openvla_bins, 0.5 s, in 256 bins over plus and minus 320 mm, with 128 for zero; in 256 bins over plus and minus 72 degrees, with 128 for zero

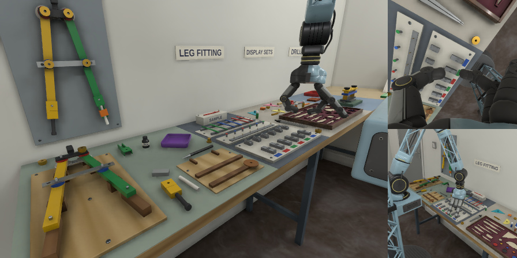R 414 -62 762, 3 95 33, 88 13 -46, 29, tips 0 -27 158, 30 125 157, 0 25 160, -30 125 157. Camera 297, -4 -95 -33

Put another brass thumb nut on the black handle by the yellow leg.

159 135 138 128 139 132 48 128 128 128 128 128 128 128 128 128 128 128 128
